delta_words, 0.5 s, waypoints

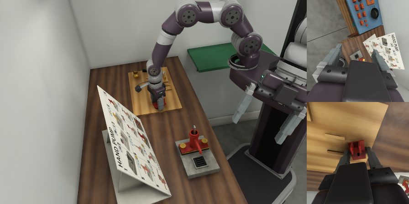R -43 787 887, 0 100 1, 51 0 -86, 54. L 208 412 364, -42 86 -28, -86 -29 41, 94. Base. Camera 815, -5 66 75, 100 8 0

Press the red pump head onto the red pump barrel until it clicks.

R right 0 tipaway 0 close 40 L right 0 B500500500
